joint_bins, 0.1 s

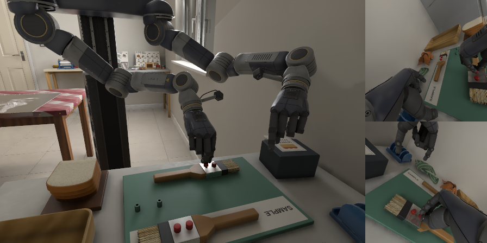R joints -79 52 62 61 -79 -60 53, 522 129 57, 15 -4 -99, 95 -26 16, 0, tips 15 40 124, 24 50 126, 6 50 124, -10 41 65, -21 39 58. L joints 31 67 -46 37 88 -78 -74, 656 233 138, 9 -19 -98, -42 89 -21, 51, tips 15 -1 124, 15 -92 126, 6 -43 74, -10 -40 66, -21 -39 60. Torso joints 593. Base. Camera 910 -197 355, -79 50 -35, 53 85 1

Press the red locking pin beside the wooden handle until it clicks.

127 129 128 130 128 127 126 0 128 128 128 128 128 128 128 128 128 128 128 128 128 128 128 128 128 128 129 128 128 128 135 128 128 128 128 128 128 128 128 128 128 128 128 128 128 128 128 128 128 128
